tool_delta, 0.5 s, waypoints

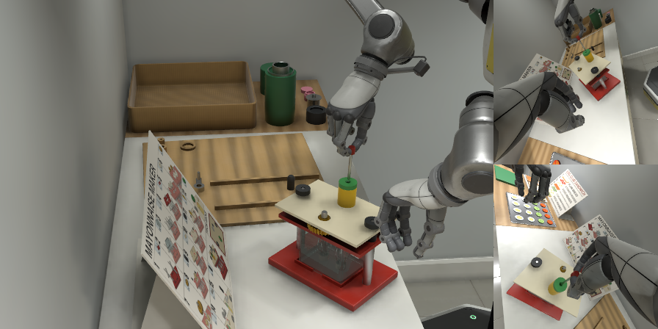R 198 660 1231, -2 100 -1, -69 -2 -72, 1, tips 18 39 122, 19 63 123, 7 48 68, -11 47 60. L 262 677 953, 0 100 0, 60 0 -80, 14, tips 16 -35 134, 25 -66 135, 6 -66 135, -11 -66 131. Base. Camera 925, 0 49 87, 100 0 0

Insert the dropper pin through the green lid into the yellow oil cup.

R498501510500502500499t499511496i502488494m500499500r500499500 L500500500500500500501t500500500i500500500m500500500r500500500 B500500500
